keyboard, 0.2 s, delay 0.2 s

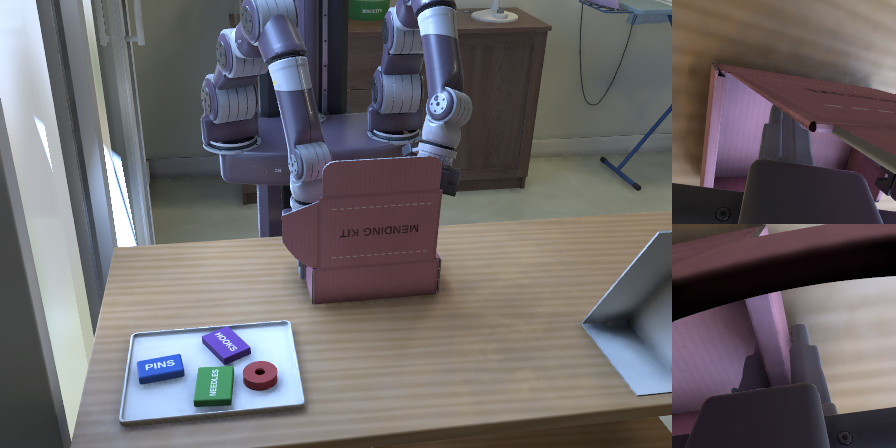R -45 726 1211, -2 100 0, -99 -2 -17, 13. L 151 624 1192, -24 91 -33, -94 -31 -16, 0. Base. Camera 1514, 0 46 89, 100 -1 0

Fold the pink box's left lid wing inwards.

R> x9 L> d10 r1 w11 j1
